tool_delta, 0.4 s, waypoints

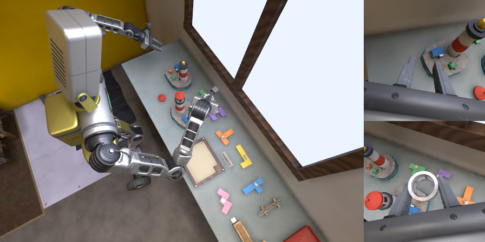R 131 880 473, 27 73 62, 92 0 -40, 46. L -131 987 895, 74 67 4, 5 0 -100, 33. Base. Camera 1175, 0 92 38, 100 0 0

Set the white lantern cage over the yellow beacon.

R557384579514500485492 L500500500 B500500500
